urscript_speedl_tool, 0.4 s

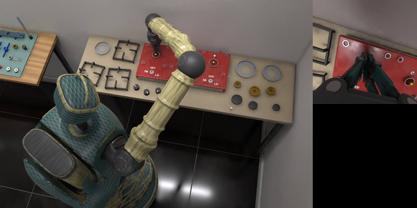R -116 1573 1070, 0 100 0, 98 0 -21, 3. Base. Camera 2482, -7 91 41, 100 8 0

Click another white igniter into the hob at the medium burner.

speedl(in_tool([0.000, -0.001, 0.034, 0.00, 0.00, 0.00]), a=5)
rq_move(255)
set_base([0.000, 0.000, 0.000])
